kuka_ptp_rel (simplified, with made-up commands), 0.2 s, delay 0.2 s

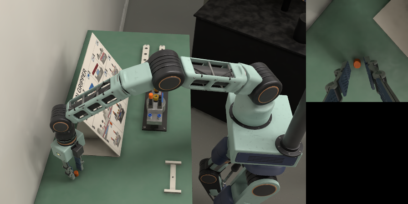R joints -23 61 -13 63 14 57 39, 643 185 34, 0 0 -100, -49 -87 0, 32. Torso joints 418. Base. Camera 331 876 1144, 4 -69 -73, -100 -7 1

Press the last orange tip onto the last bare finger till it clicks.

PTP_REL {A1 0.00, A2 0.07, A3 0.00, A4 -0.10, A5 0.00, A6 0.07, A7 0.02}
